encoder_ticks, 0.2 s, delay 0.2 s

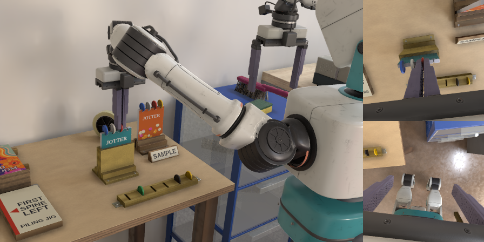R joints 133 9 -96 82 -48 97 -106, 372 14 294, 0 0 -100, 0 -100 0, 128. L joints -41 133 32 78 -56 82 -155, 502 416 159, 0 0 -100, 23 -97 0, 3. Torso joints 269. Base. Camera -584 712 671, 84 -37 -40, -38 -92 8
3564,2145,957,2984,1506,3148,843,128,1583,3560,2418,2932,1413,2980,284,3,269,0,0,2048

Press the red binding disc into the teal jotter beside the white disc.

3565,2145,957,2984,1506,3148,844,128,1588,3561,2419,2929,1416,2987,283,0,270,0,0,2048
